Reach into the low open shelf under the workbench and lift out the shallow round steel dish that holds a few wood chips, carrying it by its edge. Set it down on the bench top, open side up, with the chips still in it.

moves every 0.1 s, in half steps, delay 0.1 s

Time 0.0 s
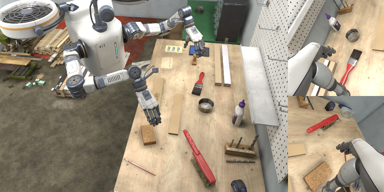C545 R505716431500600499556499417096t515488623i521606624m504606625r487607622l472604602e424678440 L566702538500600499444501583096t515512623i521394624m504394625r487393622l472396602e528700599

hold
L500500503
L506504512500496500500
L516510526497490500500
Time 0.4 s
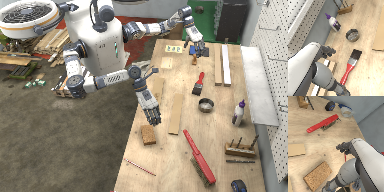C545 R505716431500600499556499417096t515488623i521606624m504606625r487607622l472604602e424678440 L566702538500600499444501583096t515512623i521394624m504394625r487393622l472396602e528700600

L524518546496484502500e476522513
L530528568496480502500e464528519
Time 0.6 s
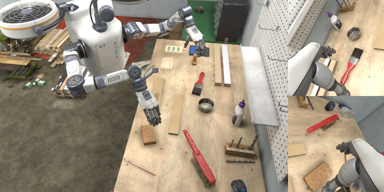C545 R505716431500600499556499417096t515488623i521606624m504606625r487607622l472604602e424678440 L568703540500600498441501581096t515512623i521394624m504394625r487393622l472396602e527702600

L533536592499472502500e454534524
L529546618500466503500e441538527
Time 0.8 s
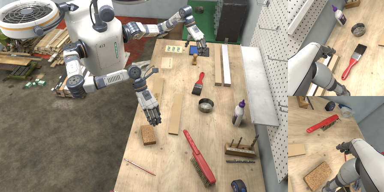C545 R505716431500600499556499417096t515488623i521606624m504606625r487607622l472604602e424678440 L571706547500600497436502576096t515512623i521394624m504394625r487393622l472396602e523705602

L516556646504460505500e431536527
L499564674508454506500e420534529
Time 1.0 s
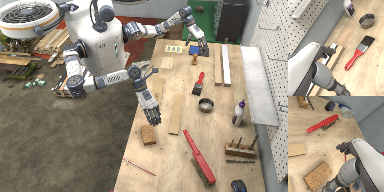C545 R505716431500600500556499417096t515488623i521606624m504606625r487607622l472604602e424678440 L575711560499600496426502568096t515512623i521394624m504394625r487393622l472396602e517708605

L474568695511450508500e410528530
L444566710516446512500e401520528
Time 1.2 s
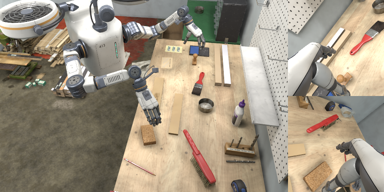C545 R505716431500600500556499417096t515488623i521606624m504606625r487607622l472604602e424678440 L575716573498600497419500558096t515512623i521394624m504394625r487393622l472396602e508712608

L412558717522446513500
L379546716526446516500
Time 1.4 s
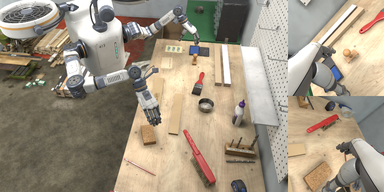C545 R505716431500600500556499417096t515488623i521606624m504606625r487607622l472604602e424678440 L569725601493600502407493536096t515512623i521394624m504394625r487393622l472396602e498715611

L352530704524446517500e396492515
L332512685526450519500e403486509
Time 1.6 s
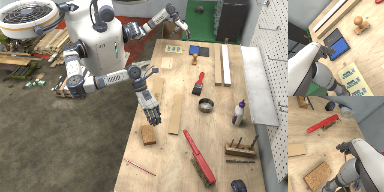C545 R505716431500600500556499417096t515488623i521606624m504606625r487607622l472604602e424678440 L556731625486599508402485515096t515512623i521394624m504394625r487393622l472396602e486715613

L320496660525454520500e407480503
L325482629523458519500e418478498
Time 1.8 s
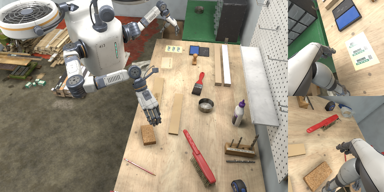C545 R505716431500600499556499417096t515488623i521606624m504606625r487607622l472604602e424678440 L538733646478597513403478494096t515512623i521394624m504394625r487393622l472396602e475714614

L340476597520464517500e430478495
L364474570517470514500e443480494
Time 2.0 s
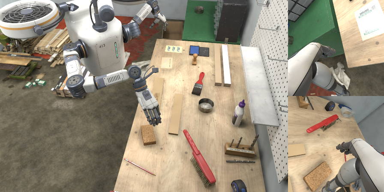C545 R505716431500600499556499417096t515488623i521606624m504606625r487607622l472604602e424678440 L518731661469594516407473477096t515512623i521394624m504394625r487393622l472396602e466711614

L395474548514478512500e459482495
L433482529509486509500
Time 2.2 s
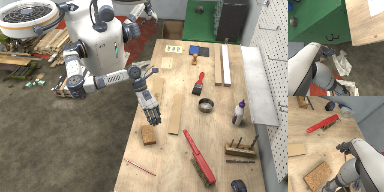C545 R505716431500600499556499417096t515488623i521606624m504606625r487607622l472604602e424678440 L503728669462591518412470464096t515512623i521394624m504394625r487393622l472396602e460709613

L469492512504494505500
hold
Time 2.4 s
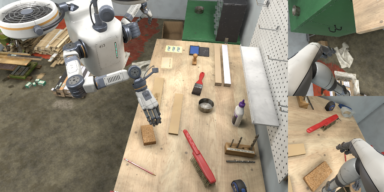C545 R505716431500600499556499417096t515488623i521606624m504606625r487607622l472604602e424678440 L494726673458589518415469458096t515512623i521394624m504394625r487393622l472396602e457707613

hold
L501500498
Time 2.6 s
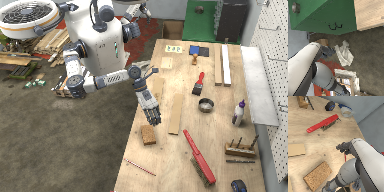C545 R505716431500600499556499417096t515488623i521606624m504606625r487607622l472604602e424678440 L493726673457588519415468457096t515512623i521394624m504394625r487393622l472396602e456707613

hold
hold
hold
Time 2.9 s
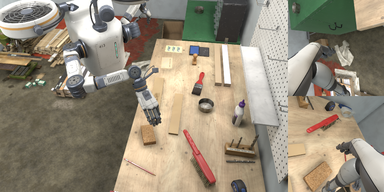C545 R505716431500600499556499417096t515488623i521606624m504606625r487607622l472604602e424678440 L493725673457588519415468458096t515512623i521394624m504394625r487393622l472396602e456707613

R500500500501502498500
R497502500504504498500
R493506500510508497500e492498497
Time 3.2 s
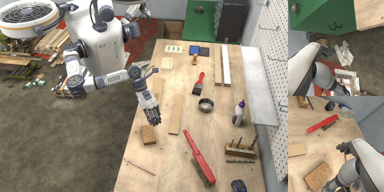C545 R505716431501600500555499417096t515488623i521606624m504606625r487607622l472604602e423678440 L493725673457588519415468458096t515512623i521394624m504394625r487393622l472396602e456707613

R487510501513514495500
R483510500517520493500e480494493
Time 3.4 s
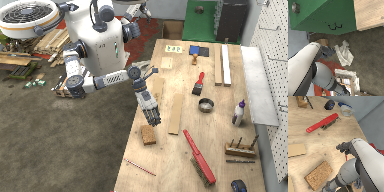C545 R505717431502600503553502415096t515488623i521606624m504606625r487607622l472604602e423678440 L493726673457588519415468458096t515512623i521394624m504394625r487393622l472396602e456707613

R480512501524526490500e476490493
R477514501528530488500e473490493 Le498498499
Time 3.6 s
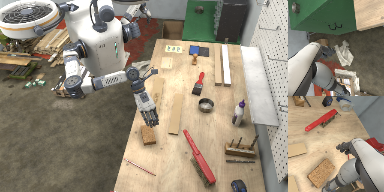C545 R503718432505599509547506412096t515488623i521606624m504606625r487607622l472604602e421678439 L493725673457588519415468458096t515512623i521394624m504394625r487393622l472396602e456707613

R474516501533536489500e467492494 Le497500500
R469514502535542488500e465492495
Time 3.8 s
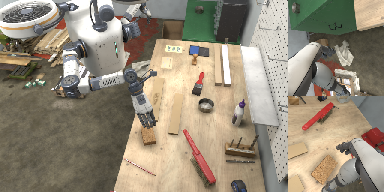C545 R501720432511598519537513408096t515488623i521606624m504606625r487607622l472604602e417677439 L493726673457588519415468458096t515512623i521394624m504394625r487393622l472396602e456707612

R466512503541550487500e459490495 Le502500501
R463512503544556487500e456490496
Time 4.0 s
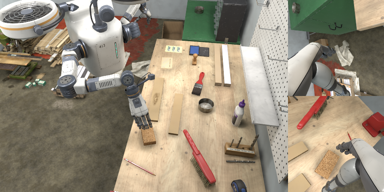C545 R498721433519594529523525406096t515488623i521606624m504606625r487607622l472604602e414676438 L493726673457588519415468458096t515512623i521394624m504394625r487393622l472396602e456707613

R462512502548562488500e455490498
R459510503551568490500e451488500
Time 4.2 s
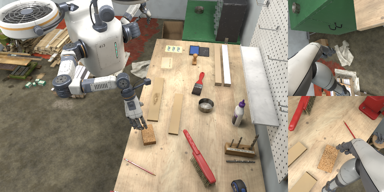C545 R494722434531586539505540408096t515488623i521606624m504606625r487607622l472604602e409675437 L493725673457588519415468458096t515512623i521394624m504394625r487393622l472396602e456707613

R456506503553572491500e447490502
R453504504557578492500e443494504
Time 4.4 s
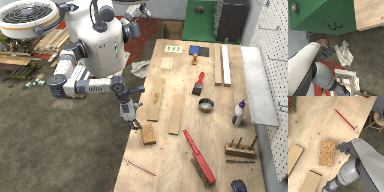C545 R491723434546577545485557419096t515488623i521606624m504606625r487607622l472604602e403674437 L493726673457588519415468458096t515512623i521394624m504394625r487393622l472396602e456707613

R453502501562584492500e441494507
R453502501566588497500e441494510
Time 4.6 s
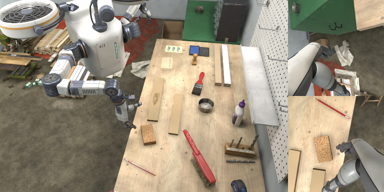C545 R486723434562565545466573441096t515488623i521606624m504606625r487607622l472604602e397673438 L493725673457588519415468458096t515512623i521394624m504394625r487393622l472396602e456707613

R453498504569590500500e442496513
R452496505570592501500e442498516
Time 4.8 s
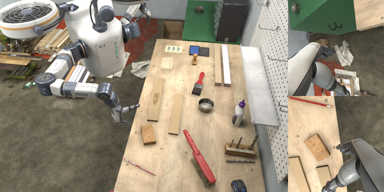C545 R481723434576554536453584474096t515488623i521606624m504606625r487607622l472604602e390673439 L493725673457588519415468458096t515512623i521394624m504394625r487393622l472396602e456707613

R452496505574590503500e443502518
R454492506577588506500e442498523
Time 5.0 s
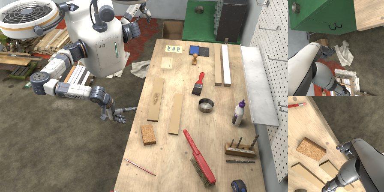C545 R477722434586546521451586514096t515488623i521606624m504606625r487607622l472604602e383672440 L493725673457588519415468458096t515512623i521394624m504394625r487393622l472396602e456707613

R457490506580586508500e447502523
R460488508580584508500e447508526
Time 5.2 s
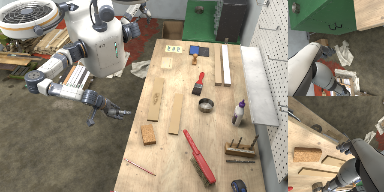C545 R473722434589544508457579544096t515488623i521606624m504606625r487607622l472604602e377672443 L493725673457588519415468458096t515512623i521394624m504394625r487393622l472396602e456707613

R461486509583580507500e448508529
R466484510585574509500e452508530
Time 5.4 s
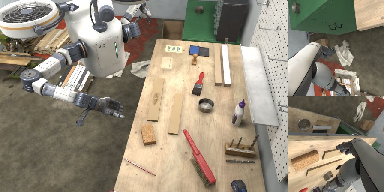C545 R467720434587548489481553583096t515488623i521606624m504606625r487607622l472604602e371673446 L493725673457588519415468458096t515512623i521394624m504394625r487393622l472396602e456707613

R469482510585568509500e456504530
R473480510584564506500
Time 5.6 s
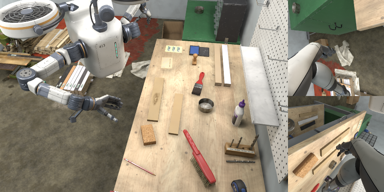C545 R463719435581556481506524597096t515488623i521606624m504606625r487607622l472604602e366674449 L493726673457588519415468458096t515512623i521394624m504394625r487393622l472396602e456707613

R477478508579556502500
R478478507575548502500
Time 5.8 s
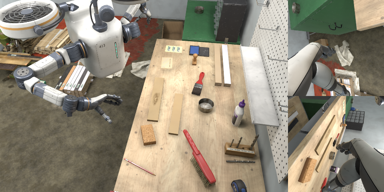C545 R459717436575564481531493595096t515488623i521606624m504606625r487607622l472604602e361675452 L493725673457588519415468458096t515512623i521394624m504394625r487393622l472396602e456707613

R480478503573544500500
R483476503569538500500
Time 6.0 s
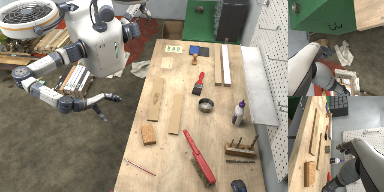C545 R457715437571569486548468582096t515488623i521606624m504606625r487607622l472604602e357676456 L493725673457588519415468458096t515512623i521394624m504394625r487393622l472396602e456707613

R484478501560532498500
R487480498554526497500
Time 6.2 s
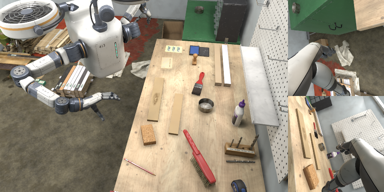C545 R455713437569571492557452567096t515488623i521606624m504606625r487607622l472604602e355677458 L493726673457588519415468458096t515512623i521394624m504394625r487393622l472396602e456707613

R490484497547522496500
R492488497537518497500
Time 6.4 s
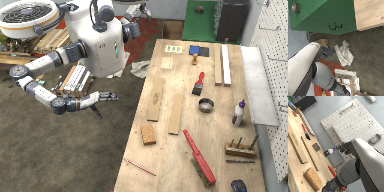C545 R453710438570572502564436544096t515488623i521606624m504606625r487607622l472604602e352678461 L493726673457588519415468458096t515512623i521394624m504394625r487393622l472396602e456707613

R494490498527512497500
R496492499517508497500
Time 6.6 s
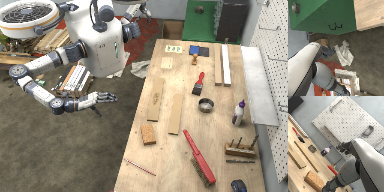C545 R453708438571570508566430529096t515488623i521606624m504606625r487607622l472604602e351679462 L493725673457588519415468458096t515512623i521394624m504394625r487393622l472396602e456707613

R497496500508504499500
hold
